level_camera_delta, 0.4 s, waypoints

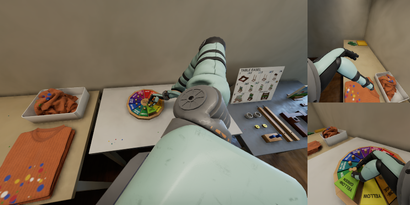R -7 562 426, -58 61 -54, -61 12 78, 4, tips 13 25 104, 13 48 105, 6 37 55. L -504 74 -9, -17 61 77, 96 -5 26, 81, tips 13 10 103, 18 -89 104, 3 -89 105. Base. Head -54 50. Camera 633, 3 78 62, 100 -4 0

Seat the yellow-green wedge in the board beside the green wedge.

R507512497500494500496t501506498i501494498m500500500 L500500500 B500500500 E501500
